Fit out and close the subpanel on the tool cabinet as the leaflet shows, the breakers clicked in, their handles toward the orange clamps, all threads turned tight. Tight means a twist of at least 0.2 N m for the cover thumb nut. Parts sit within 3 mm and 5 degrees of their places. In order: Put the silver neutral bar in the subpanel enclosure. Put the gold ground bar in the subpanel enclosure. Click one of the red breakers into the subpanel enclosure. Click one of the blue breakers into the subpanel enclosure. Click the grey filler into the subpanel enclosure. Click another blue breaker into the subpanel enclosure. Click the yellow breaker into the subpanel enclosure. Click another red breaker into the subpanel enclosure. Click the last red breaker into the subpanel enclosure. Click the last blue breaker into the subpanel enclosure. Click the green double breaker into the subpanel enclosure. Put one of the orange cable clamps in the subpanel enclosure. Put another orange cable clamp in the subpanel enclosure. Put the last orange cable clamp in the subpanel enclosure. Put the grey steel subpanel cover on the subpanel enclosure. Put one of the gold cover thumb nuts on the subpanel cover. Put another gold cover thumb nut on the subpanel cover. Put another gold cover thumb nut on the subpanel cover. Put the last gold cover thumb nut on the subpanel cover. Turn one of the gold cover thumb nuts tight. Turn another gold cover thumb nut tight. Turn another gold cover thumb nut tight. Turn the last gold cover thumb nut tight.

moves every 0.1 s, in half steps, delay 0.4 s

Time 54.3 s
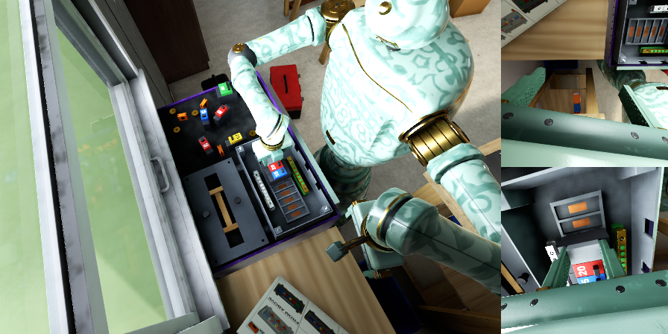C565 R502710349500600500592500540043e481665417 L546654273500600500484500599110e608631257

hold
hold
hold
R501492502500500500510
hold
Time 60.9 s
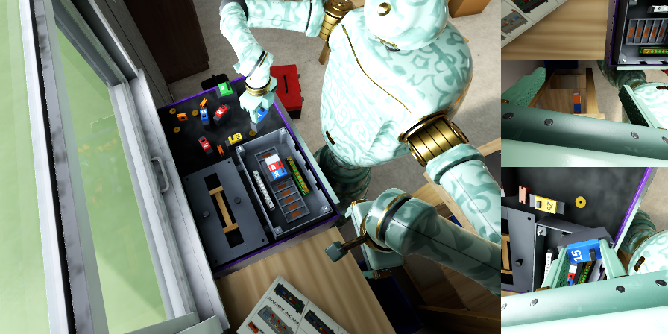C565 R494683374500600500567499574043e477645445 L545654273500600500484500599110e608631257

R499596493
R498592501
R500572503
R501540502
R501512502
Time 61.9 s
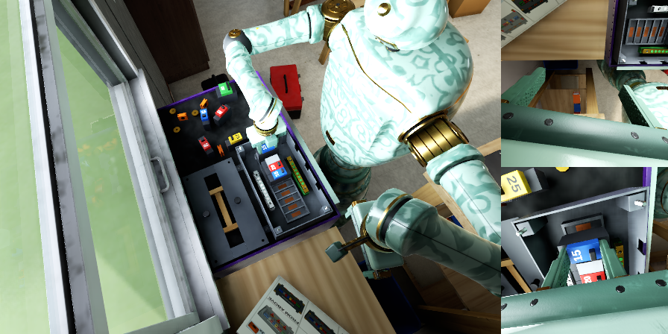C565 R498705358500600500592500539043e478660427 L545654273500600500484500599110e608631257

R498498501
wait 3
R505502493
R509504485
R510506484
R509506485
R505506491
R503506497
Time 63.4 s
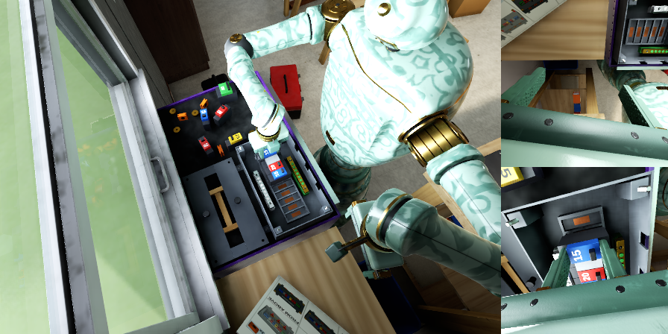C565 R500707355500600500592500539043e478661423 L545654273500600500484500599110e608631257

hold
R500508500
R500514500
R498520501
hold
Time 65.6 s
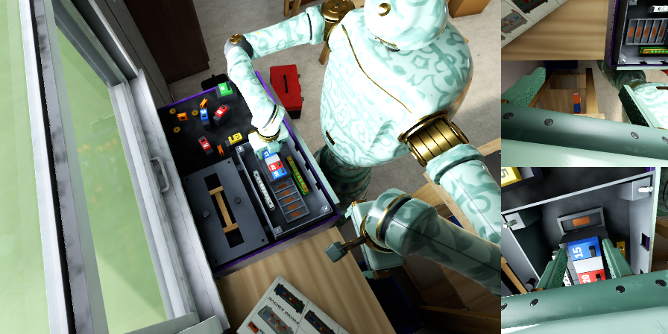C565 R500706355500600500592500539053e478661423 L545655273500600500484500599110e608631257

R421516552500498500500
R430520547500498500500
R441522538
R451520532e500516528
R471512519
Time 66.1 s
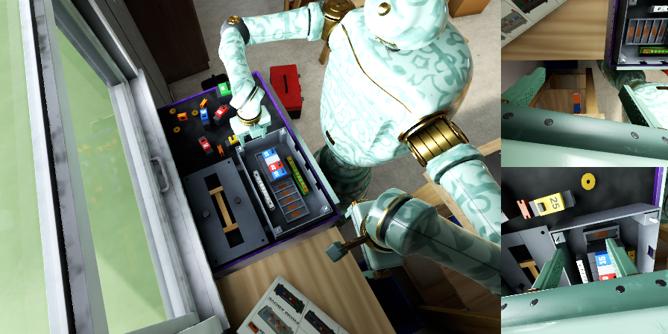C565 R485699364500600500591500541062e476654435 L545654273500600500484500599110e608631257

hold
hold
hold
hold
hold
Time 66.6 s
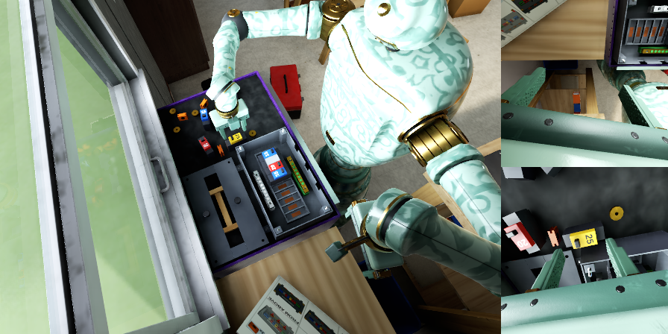C565 R470704373501600500591500542062e476657445 L545654273500600500484500599110e608631257

R501510502
R501524502
R500540500
R500548500
R500540500
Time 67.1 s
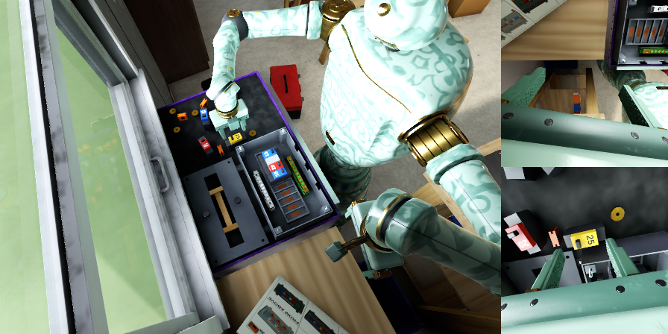C565 R470704373500600500591500542062e476657445 L545654273500600500484500599110e608631257

R501522502
R501508502
hold
hold
R500500500500500500460
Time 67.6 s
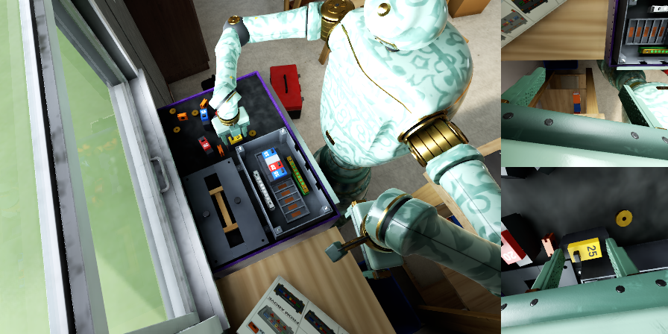C565 R470714373500600500591500542062e476663445 L545655273500600500484500599110e608631257

R500500500500500500460
R501500502500498500460
R501500502500500500490
R501500502500500500490
R500500500500500500490
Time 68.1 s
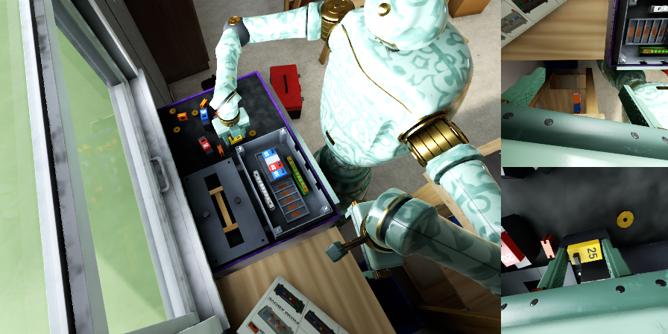C565 R470715373500600500591500542043e476664445 L545654273500600500484500599110e608631257

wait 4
R503460497500492500500
R506418495500482500500
R508390491500470500500
R510386487500458500500
R512408483500440500500
R515440477500426500500
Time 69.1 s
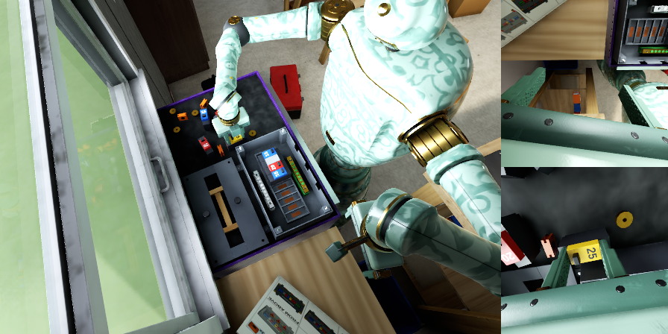C565 R470712373500600500590500544043e476662445 L545655273500600500484500599110e608631257

R516470476500420500500
R516488476498420501500
R515498477498420501500
R516498476500418500500
R516498476500418500500
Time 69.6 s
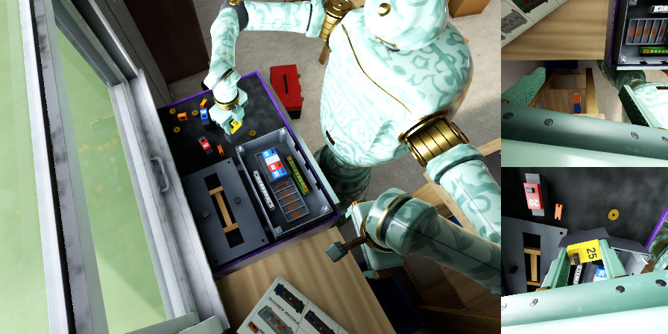C565 R473688369500600500561500580043e477644440 L545654273500600500484500599110e608631257

R516496476498418501500
R516498476498420501500
R516498476500420500500
R516498476500418500500
R516496476500418500500
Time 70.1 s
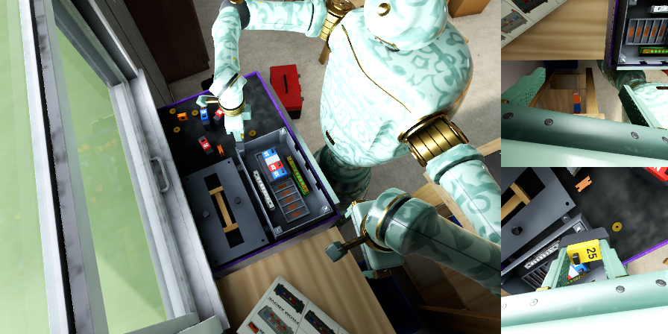C565 R477687363500600500497500600043e478639434 L545654273500600500484500599110e608631257

R515496477500420500500
R515498477497420500500
R516498479497422500500
R516498479500426500500
R513496481500438500500
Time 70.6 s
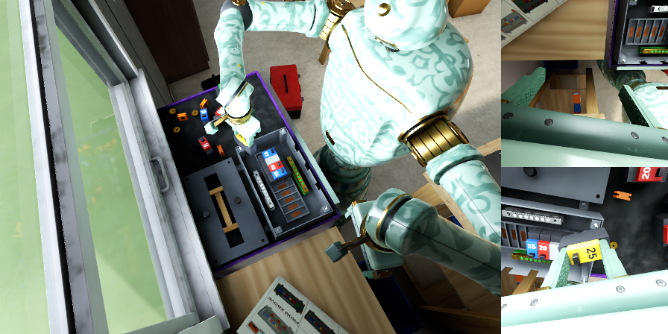C565 R481686356500600501424500565043e480635428 L545654273500600500484500599110e608631257

R511496485500450500500
R506498492498470501500
hold
hold
B500500501
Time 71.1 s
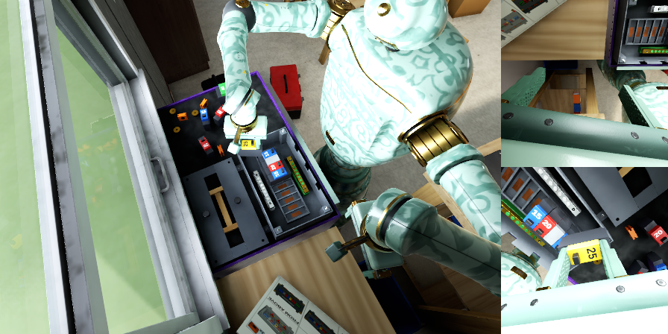C565 R485686350500600500400500502043e482632422 L545654273500600500484500599110e608631257

B498500510
B493500526
B489500543
B486500555
B484499562
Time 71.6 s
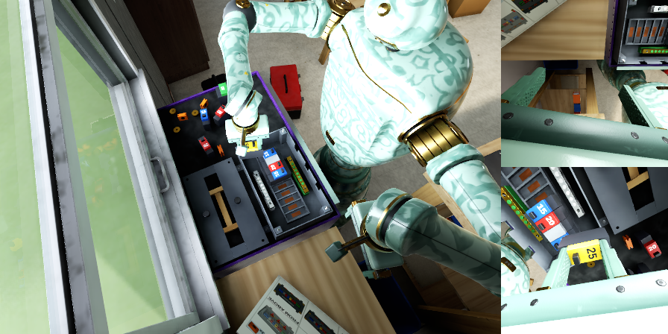C565 R486686349500600500401500489043e482632421 L545654273500600500484500599110e608631257

B484499562
B486499556
B488500543
B493500526
hold
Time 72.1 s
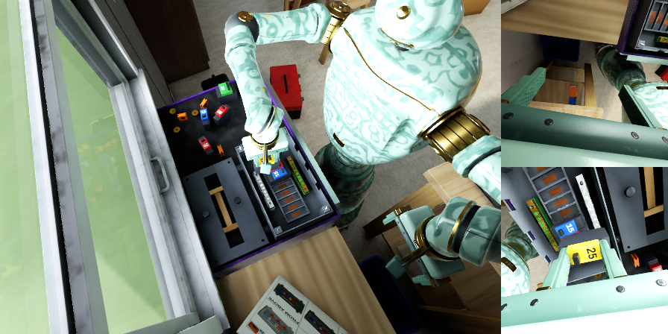C565 R500686335500600500404500473043e484632406 L571655269500600500468500595110e635631264

hold
hold
hold
hold
R501536502
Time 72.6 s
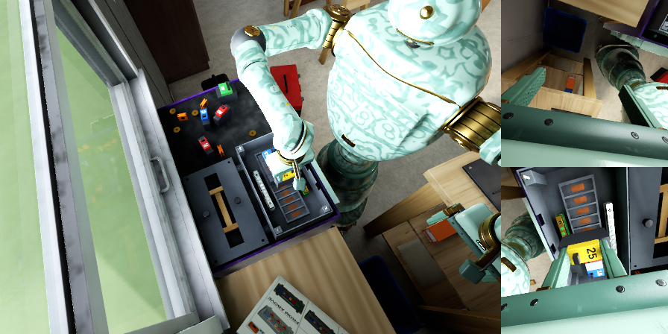C565 R513686326500600500408500460043e488632394 L592654270500600500456500590110e656631273

R500576503
R500586503
R501572502
R503542500
hold
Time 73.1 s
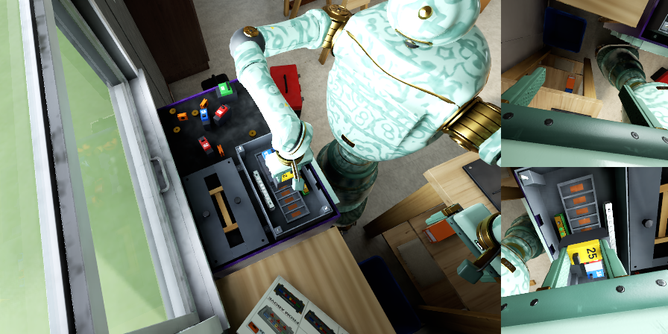C565 R512686326500600499408500461043e487633394 L591654270500600500456500590110e656631273

hold
hold
R496504511
R492510519
R492512522501500502500
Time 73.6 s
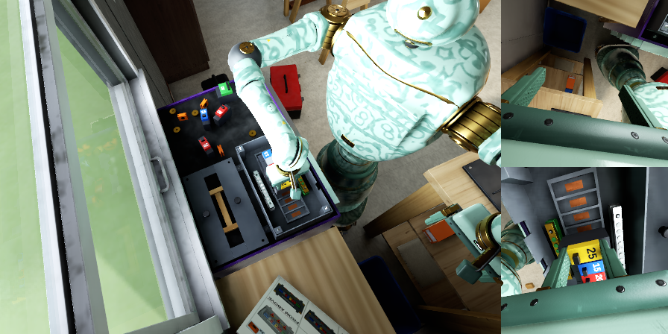C565 R512704326500600500408500461043e485642393 L591654270500600500456500590110e656631273

R491510520
R495508512
R498506504
R501508502
R501512502
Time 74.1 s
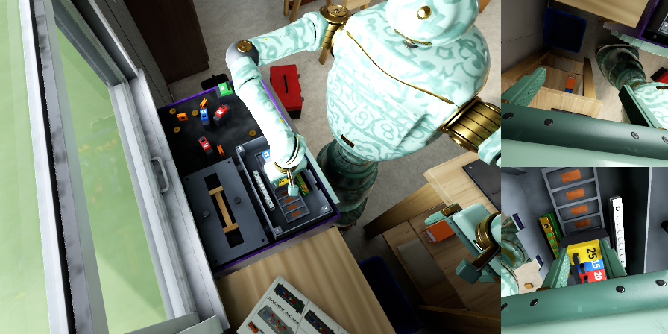C565 R511706330499600500408499461043e484643396 L591654270500600500456500590110e656631273

R500514500
R500514500
hold
hold
hold
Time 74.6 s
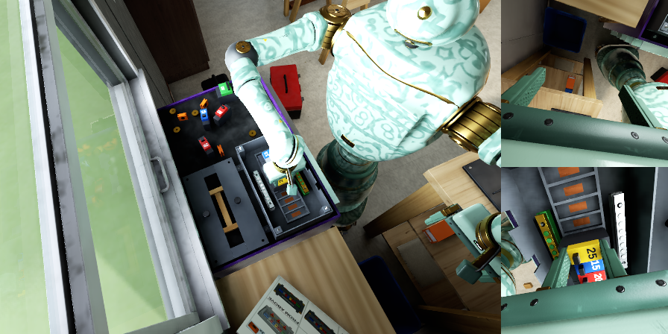C565 R510709331499600500408499461043e483645397 L591654270500600500456500590110e656631273

R501510502
R501514502
R500520503
hold
R501506502
R501494502
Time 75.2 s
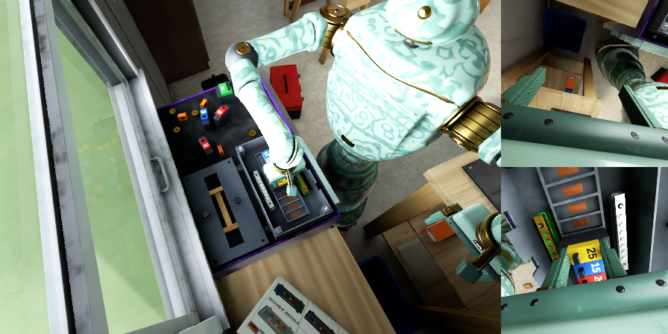C565 R510710331499600500408499461043e483645397 L591654271500600500456500590110e656631273

R501490502
hold
hold
R501490502500500500510
hold
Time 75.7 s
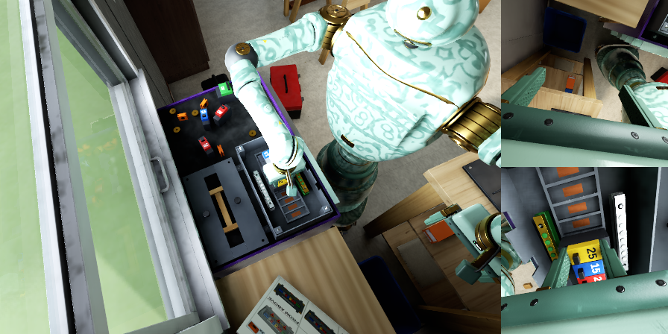C565 R510710331499600500408499460043e483646397 L591655270500600500456500590110e656631273

hold
hold
R498482504
R498448507
R485438526500496500509
R459460557500488500500
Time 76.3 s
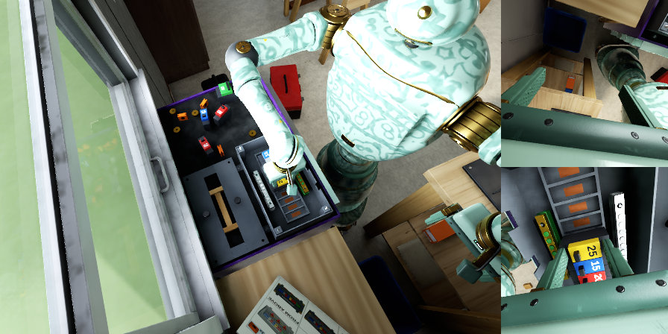C565 R510709331499600500408499461053e483645397 L591654271500600500456500590110e656631273

R438484582500484500500
R432498590500482500500
R433504592502482499500
R433504592502482499500
R433504592501482502500
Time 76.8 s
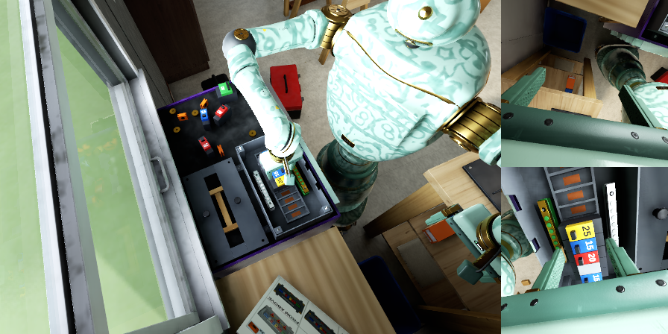C565 R508700334499600500409499458062e480639404 L591655270500600500456500590110e656631273

R433504592501482502500
R432504593503482500500
R432506593502482499500
R433508592502482499500
R433512592501482502500
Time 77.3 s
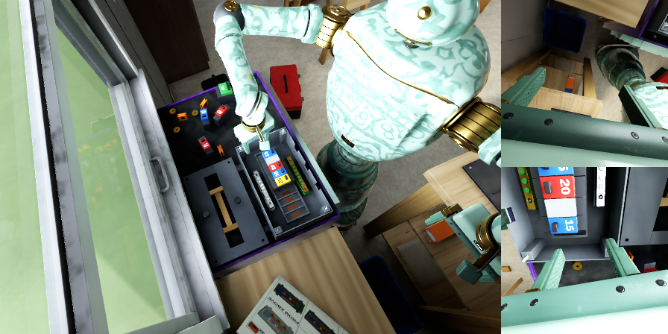C565 R488700360499600499418499443062e474638432 L591655270500600500456500590110e656631273

R433510589501482502500
R438510585503482500500
R444508577503486500500
R453508565501488502500
R467506545501492502500
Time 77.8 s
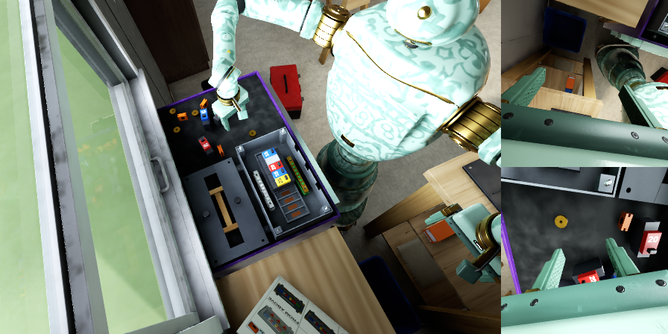C565 R470702385500600499429499430062e477641457 L591654270500600500456500590110e656631273

R485502520501496502500
R495500504
R500500500
hold
hold
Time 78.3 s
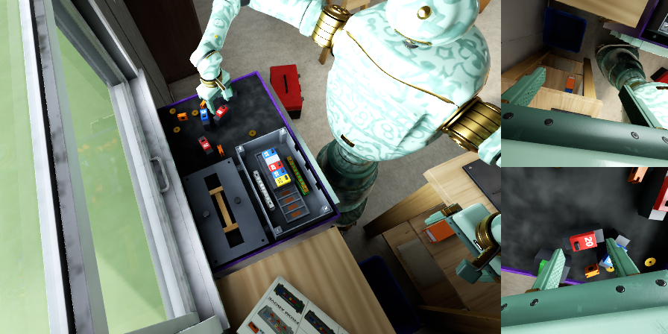C565 R457704403500600499438500421062e482645471 L591654271500600500456500590110e656631273

R503510500
R507524499
R506540501
R501548502500498500500
R498538501
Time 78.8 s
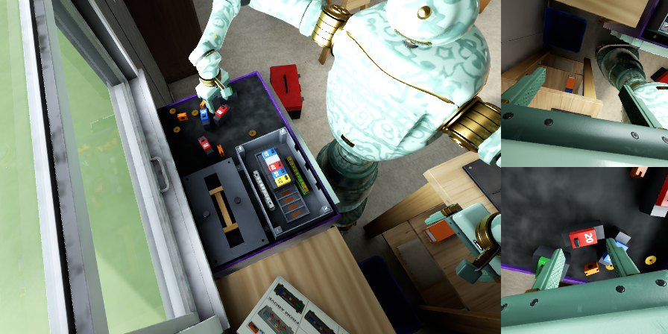C565 R456704403500600500439500421062e482645471 L591654271500600500456500590110e656631273

R500522500500500500500
hold
R501502502
hold
R500500500500500500460
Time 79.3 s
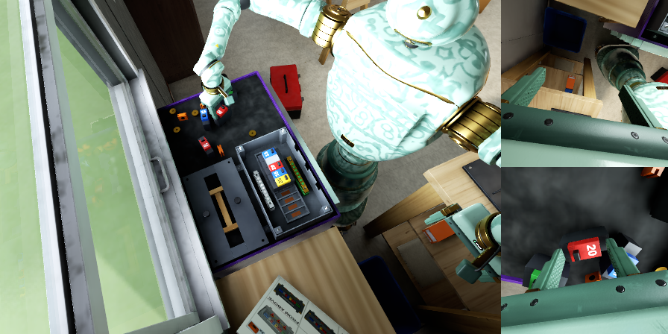C565 R457714403500600500439500420062e481648470 L591654270500600500456500590110e656631273

R500500500500500500460
R500500500500500500460
R501500502500500500490
R501500502500500500490
R500500500500500500490
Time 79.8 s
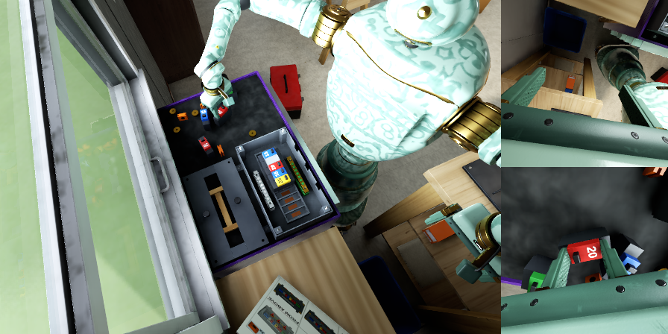C565 R457715403500600500439500421043e481649470 L591654270500600500456500590110e656631273

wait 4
R510468490500502500500
R520438473500504500500
R536430449500508500500
R551436430500512500500
R556440420500514500500
R556440420500514500500e485460432
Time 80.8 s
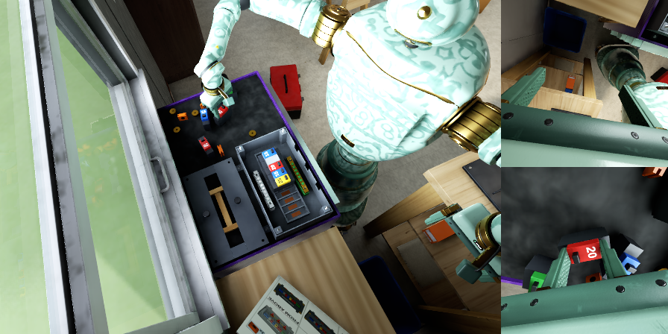C565 R457714403500600500439501421043e481648470 L591654270500600500456500590110e656631273

R559440420499514498500e490456428
R557442419499514498500
R559454415499516498500
R562468412500516500500
R563476409498516501500
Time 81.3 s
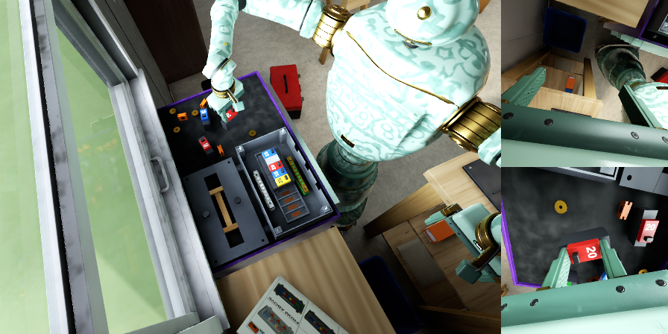C565 R470696385500600501431500428043e477639456 L591655270500600500456500590110e656631273

R564480408497516500500
R565480410499516498500
R564480411499516498500
R564482408498516501500
R564482408498516501500
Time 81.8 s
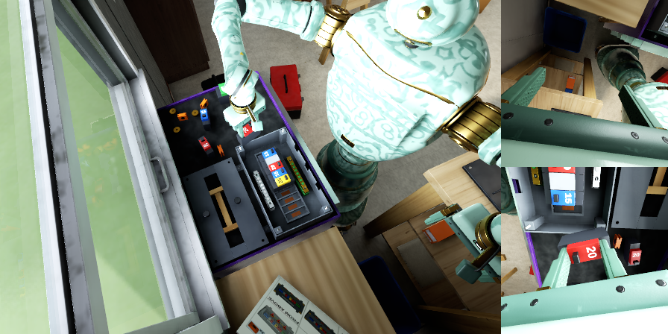C565 R486685362500600501421500439043e476631433 L591654270500600500456500590110e656631273

R564482408497516500500
R562490412497516500500
R548528429497512500500
R530568452498508501500
R512592477
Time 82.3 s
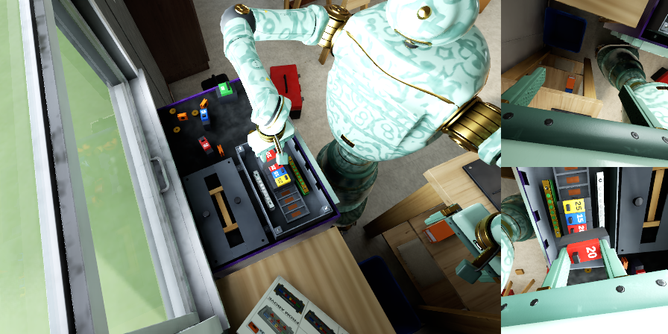C565 R503680337500600501413500452043e483627406 L591654270500600500456500590110e656631273

R502596493
R498586501
R498568504
R500538503
R498512501
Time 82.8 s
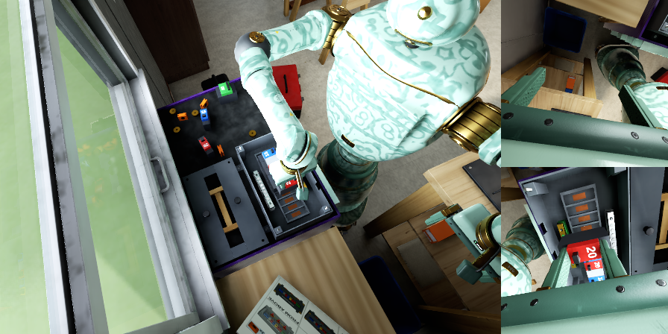C565 R514690321500600501408500460043e491634389 L591655270500600500456500590110e656631273

hold
hold
R496502508500502500500
R494506515
R492508519
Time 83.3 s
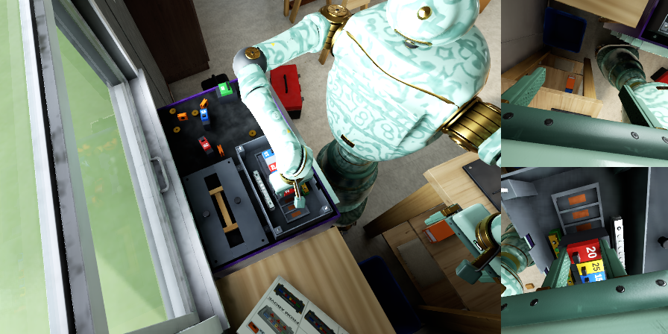C565 R514705321500600500408500460043e489642388 L591654270500600500456500590110e656631273

R494506518
R496504511
R498504504
R501508502
R501512502
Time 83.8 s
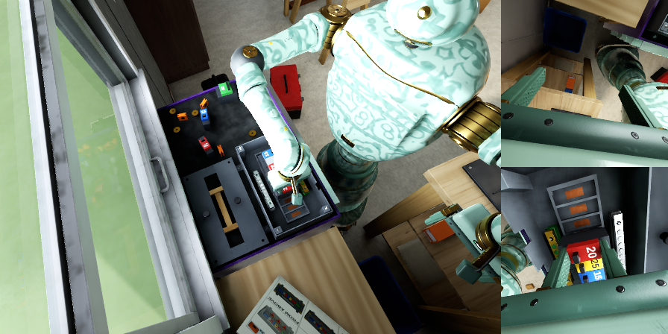C565 R513707324500600500408500461043e487643391 L591654270500600500456500590110e656631273

R500514500
R500514500
hold
hold
hold
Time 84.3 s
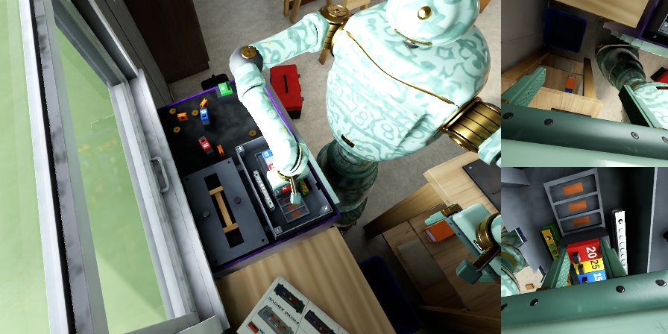C565 R512709325500600500408500461043e486644392 L591654270500600500456500590110e656631273

R501510502
R501516502
R501520502
R500522500
R501508502
R501494502
R501492502
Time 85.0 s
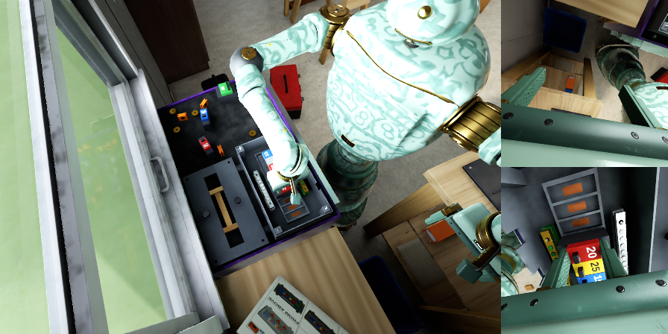C565 R512710325499600500408499461043e486645391 L591654271500600500456500590110e656631273

hold
hold
hold
R501492502500500500510
hold
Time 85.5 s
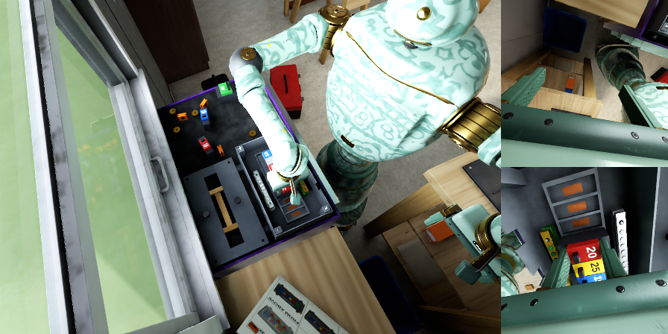C565 R512710325500600500408500461043e486645392 L591655270500600500456500590110e656631273

hold
hold
R500494500
R498462501
R492432506500504500509
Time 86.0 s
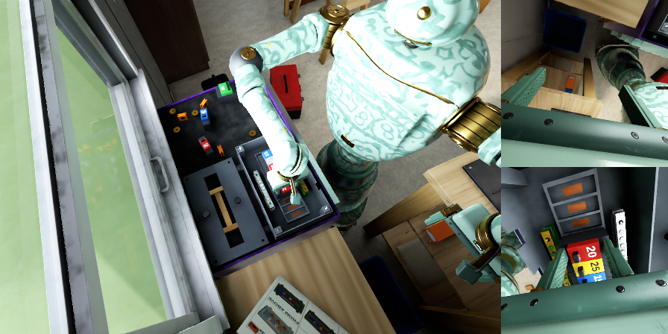C565 R512709325500600500408500461053e486644392 L591654270500600500456500590110e656631273

R460440527500524500500
R424468550500544500500
R403494562500556500500
R399506566502558499500
R401510566502558499500
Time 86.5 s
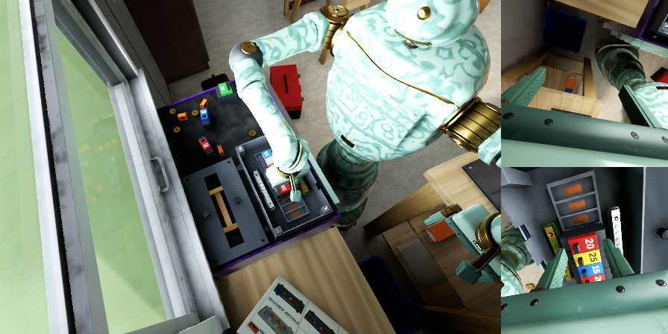C565 R512704325500600500408500461054e486640393 L591655270500600500456500590110e656631273

R401510566500560500500
R400510564500560500500
R399512566501558502500
R400512564501558502500
R402510563500558500500
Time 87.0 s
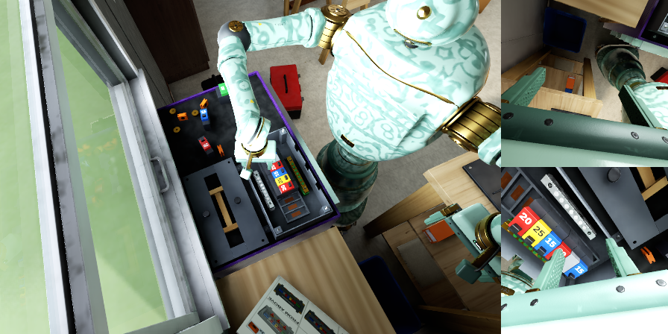C565 R488699340500600500400500509062e477639412 L591654270500600500456500590110e656631273

R405508561500556500500
R411508558501552502500
R423508551501544502500
R439506540501534502500
R467502522500520500500
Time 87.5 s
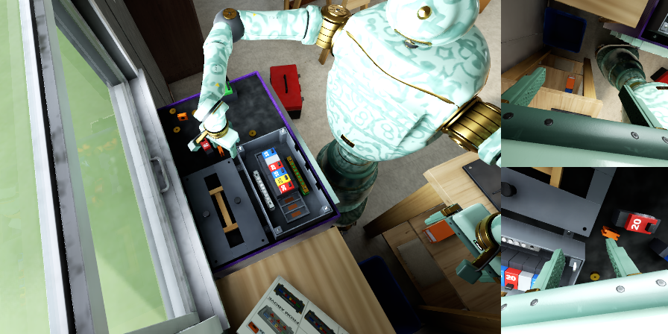C565 R461702357500600500420501560062e473643429 L591654270500600500456500590110e656631273

hold
hold
hold
R500500500
hold
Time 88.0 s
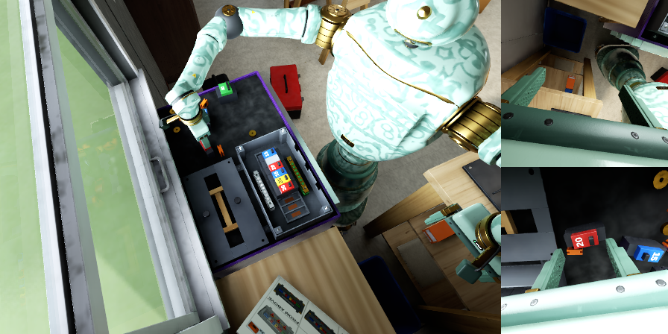C565 R443704369501600500447500585062e473645435 L591654270500600500456500590110e656631273

R501506502
R503516500
R503532500
R501546502
R501544502
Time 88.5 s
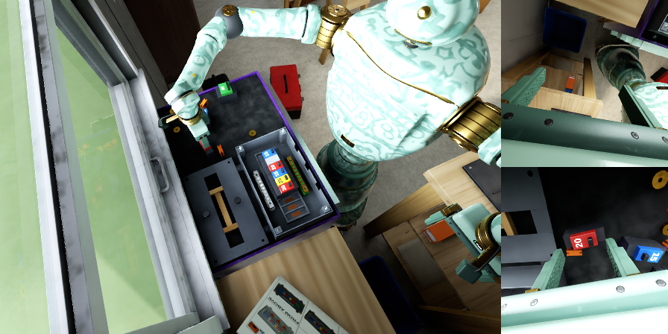C565 R443704369500600500447500585062e473645435 L591654270500600500456500590110e656631273

R501530502
R500514500
R500506500
hold
hold
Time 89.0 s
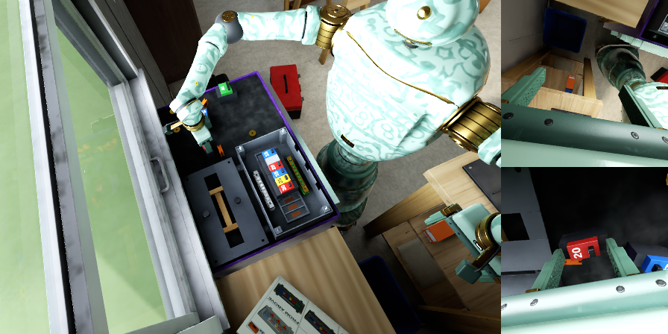C565 R443714369501600500447500585062e472650435 L591654270500600500456500590110e656631273

R501498502501500502460
R501498502501500502460
R500500500500500500460
R500500500500500500490
R501500502500500500490
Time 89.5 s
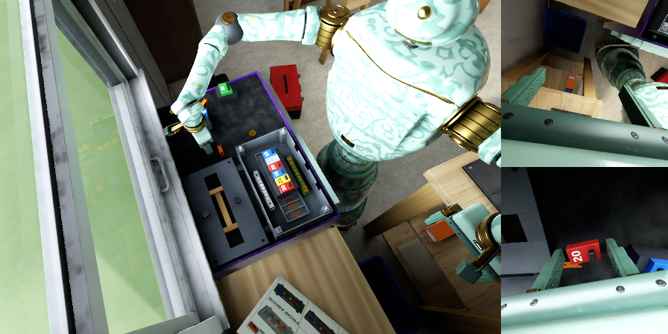C565 R443715369500600500447500585057e472651435 L591654270500600500456500590110e656631273

R501500502500500500490
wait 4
R507462496500504500500
R517424489500512500500
R540412470500528500500
R567424452500542500500
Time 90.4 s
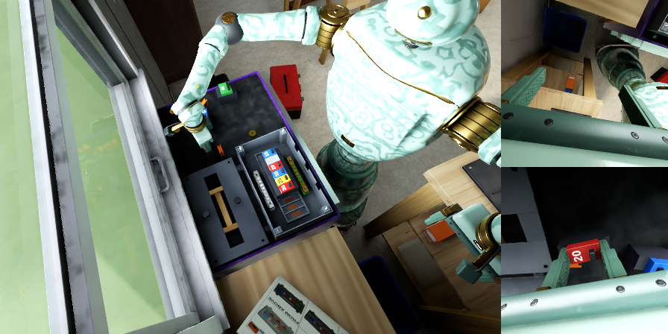C565 R443715369500600500447500585043e472651435 L591654270500600500456500590110e656631273

R581434441500552500500
R584440438499556498500
R586444437499558498500
R588450437500558497500
R593460434502560499500
